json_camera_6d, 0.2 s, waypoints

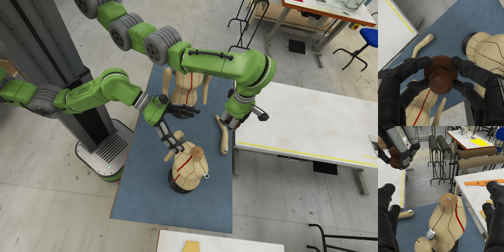R -9 13 607, 80 53 29, -34 79 -51, 126, tips 18 -74 147, 18 74 147, -18 74 147, -18 -74 147. L 163 -19 663, 3 45 89, -74 61 -29, 26, tips 20 20 145, 18 -21 145, -18 -22 145, -18 22 145. Base. Camera 1049, 15 -47 -87
{"right": {"position": [-0.009, 0.013, 0.607], "rotation": [0.493, -0.307, -0.814, -0.341, 0.792, -0.506], "gripper": 0.126, "thumb": [0.018, -0.074, 0.147], "index": [0.018, 0.074, 0.147], "middle": [-0.018, 0.074, 0.147], "ring": [-0.018, -0.074, 0.147]}, "left": {"position": [0.163, -0.019, 0.663], "rotation": [0.677, 0.645, -0.354, -0.736, 0.614, -0.287], "gripper": 0.026, "thumb": [0.020, 0.020, 0.145], "index": [0.018, -0.021, 0.145], "middle": [-0.018, -0.022, 0.145], "ring": [-0.018, 0.022, 0.145]}, "base": [0.000, 0.000, 0.000]}

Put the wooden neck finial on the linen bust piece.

{"right": {"position": [-0.008, 0.012, 0.608], "rotation": [0.494, -0.308, -0.813, -0.341, 0.792, -0.507], "gripper": 0.126, "thumb": [0.018, -0.074, 0.147], "index": [0.018, 0.074, 0.147], "middle": [-0.018, 0.074, 0.147], "ring": [-0.018, -0.074, 0.147]}, "left": {"position": [0.164, -0.020, 0.665], "rotation": [0.677, 0.645, -0.354, -0.735, 0.613, -0.290], "gripper": 0.011, "thumb": [0.017, -0.010, 0.130], "index": [0.021, 0.022, 0.119], "middle": [-0.015, 0.022, 0.119], "ring": [-0.015, -0.022, 0.118]}, "base": [-0.002, -0.042, 0.000]}
